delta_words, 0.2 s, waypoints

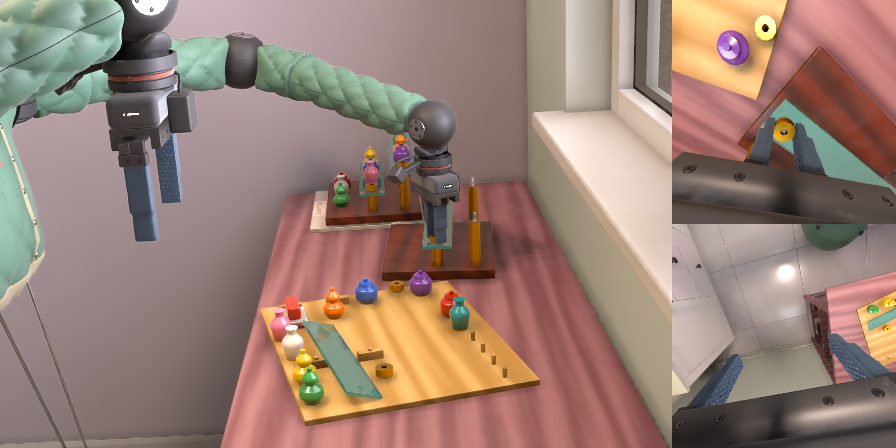R -194 283 944, 0 100 0, 4 0 100, 110. L 143 618 1774, 0 100 0, -35 0 94, 24. Base. Camera 1463, -2 31 95, 100 7 0

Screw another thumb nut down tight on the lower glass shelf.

R right 0 L right 0 cw 27 close 16 B500500500
